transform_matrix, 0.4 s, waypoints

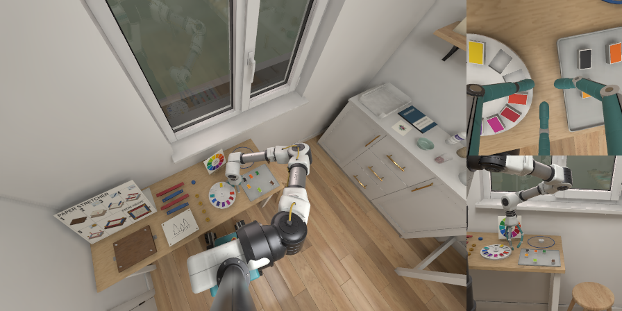R 391 -175 803, -2 -10 -100, -51 -85 9, 34, tips 0 -24 200, 21 12 200, -20 12 200. Base. Camera 37 -28 1996, 44 -15 -89, -33 -94 0
matrix: 0.857 -0.515 -0.023 0.391 -0.515 -0.852 -0.096 -0.175 0.029 0.094 -0.995 0.803; gripper: 0.034; thumb: 0.000 -0.024 0.200; index: 0.021 0.012 0.200; middle: -0.020 0.012 0.200
base: 0.000 0.000 0.000

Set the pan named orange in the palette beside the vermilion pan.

matrix: 0.512 -0.859 -0.010 0.424 -0.858 -0.512 -0.037 -0.254 0.026 0.028 -0.999 0.804; thumb: 0.000 -0.024 0.201; middle: -0.020 0.011 0.200
